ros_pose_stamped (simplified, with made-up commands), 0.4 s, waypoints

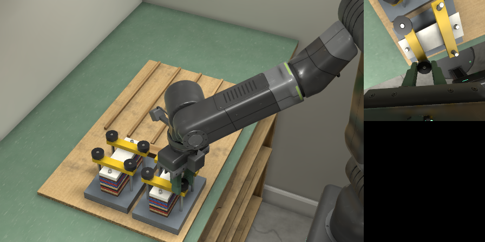R 451 185 128, 0 0 -100, -33 -94 0, 28. Base. Camera 153 911 1008, 29 -69 -66, -91 -41 3
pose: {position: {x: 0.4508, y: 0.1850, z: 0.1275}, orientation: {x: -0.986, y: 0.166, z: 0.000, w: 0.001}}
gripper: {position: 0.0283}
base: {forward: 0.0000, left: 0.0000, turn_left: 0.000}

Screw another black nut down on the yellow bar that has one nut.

pose: {position: {x: 0.4521, y: 0.1848, z: 0.1287}, orientation: {x: -0.792, y: 0.610, z: 0.000, w: 0.001}}
gripper: {position: 0.0167}
base: {forward: 0.0002, left: -0.0002, turn_left: 0.000}
